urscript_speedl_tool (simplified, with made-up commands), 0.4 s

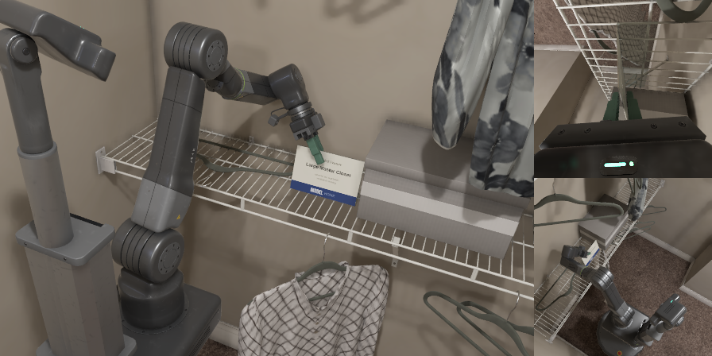R 183 671 1160, 45 80 -40, 40 22 89, 13. Camera 1813, 3 54 84, 100 -6 0

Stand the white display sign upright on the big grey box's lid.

speedl(in_tool([0.000, 0.000, 0.000, 0.00, 0.00, 0.00]), a=5)
rq_move(244)
